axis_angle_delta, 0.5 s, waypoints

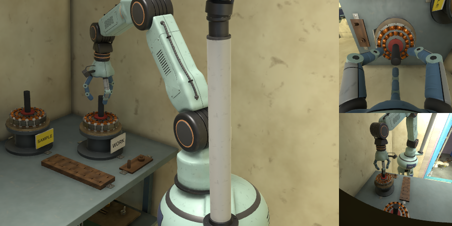R 360 -414 225, 0 0 -100, 55 -84 0, 60, tips 0 -38 147, 33 19 147, -33 19 146. Base. Camera 6 1157 806, 5 -93 -37, -99 -8 7

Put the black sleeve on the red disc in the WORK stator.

position: 0.9 2.7 5.8; rotation: -0.13 0.36 -0.92 0.5; gripper: 6.1; thumb: 0.0 0.0 0.0; index: 0.0 0.0 0.0; middle: 0.0 0.0 0.0
base: 0.0 0.0 0.0
